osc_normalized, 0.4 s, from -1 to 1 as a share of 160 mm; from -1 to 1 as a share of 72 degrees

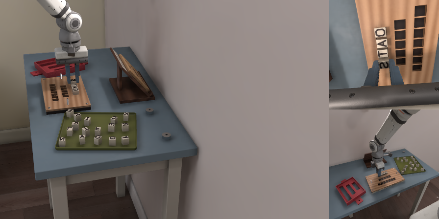R 499 210 906, 0 0 -100, -100 0 0, 19. Base. Camera 368 -1226 1596, 28 82 -49, 95 -30 5

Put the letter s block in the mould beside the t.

[0.002, 0.001, -0.044, 0.000, 0.000, 0.000, 0.84, 0.000, 0.000, 0.000]
